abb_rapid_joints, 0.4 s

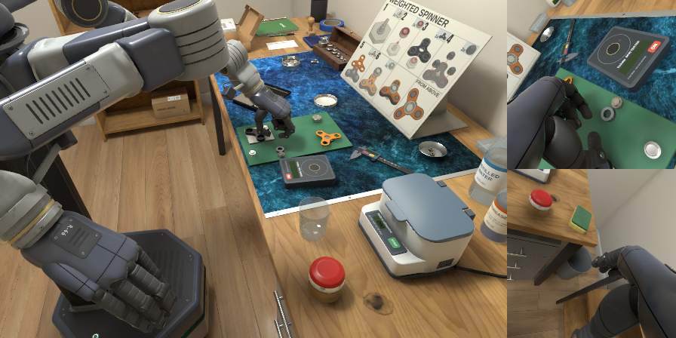R joints 11 100 89 124 -65 -100 -112, 267 -471 187, 0 0 -100, 94 -34 0, 96, tips 15 -12 123, 21 106 124, 4 106 125, -13 107 122, -28 104 102. L joints 30 46 -74 94 27 -71 31, 526 46 37, 0 0 -100, -93 36 0, 9, tips 18 -29 106, 18 -64 108, 6 -44 74, -10 -41 66, -21 -39 59. Torso joints 502. Base. Camera 429 -732 594, 3 76 -65, 100 -9 -5
T_ROB_R: MoveAbsJ [10.6,100.1,89.2,123.7,-65.0,-100.1,-112.3], vmax, fine, tool0;
T_ROB_R: g_MoveTo 96.0;
T_ROB_R: Set_thumb [15.0,-12.0,123.1];
T_ROB_R: Set_index [21.1,105.7,124.2];
T_ROB_R: Set_middle [4.0,106.3,125.3];
T_ROB_R: Set_ring [-12.5,106.7,121.6];
T_ROB_R: Set_little [-28.1,104.4,102.2];
T_ROB_L: MoveAbsJ [30.5,46.3,-74.1,93.6,27.5,-71.4,30.7], vmax, fine, tool0;
T_ROB_L: g_MoveTo 9.5;
T_ROB_L: Set_thumb [17.6,-29.5,106.0];
T_ROB_L: Set_index [17.9,-64.0,108.0];
T_ROB_L: Set_middle [5.8,-43.9,73.8];
T_ROB_L: Set_ring [-9.8,-40.6,66.1];
T_ROB_L: Set_little [-21.3,-39.1,59.4];
Set_torso [501.9];
Set_base [0.0,0.0,0.0];

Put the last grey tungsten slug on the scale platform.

T_ROB_L: MoveAbsJ [16.3,47.4,-69.8,87.8,16.9,-79.1,50.2], vmax, fine, tool0;
T_ROB_L: Set_thumb [17.6,-29.3,106.0];
T_ROB_L: Set_index [17.8,-64.4,107.2];
T_ROB_L: Set_middle [5.7,-43.9,74.0];
T_ROB_L: Set_ring [-9.8,-40.5,65.8];
T_ROB_L: Set_little [-21.1,-39.1,59.5];
Set_base [-0.1,0.2,0.0];
